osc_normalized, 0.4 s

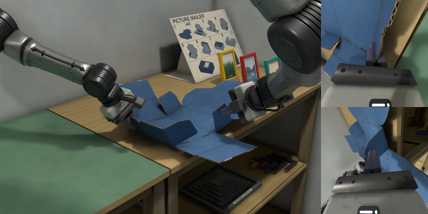R 344 -351 97, 49 66 -57, -34 -46 -82, 0. L 305 -74 46, 36 -37 -86, -73 47 -51, 3. Base. Camera -616 -434 488, 89 26 -37, 28 -96 -2

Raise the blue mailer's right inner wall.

[-0.480, -0.253, -0.069, -0.036, 0.041, 0.000, 1.00, 0.000, 0.000, 0.000, 0.000, 0.000, 0.000, 1.00, 0.000, 0.000, 0.000]
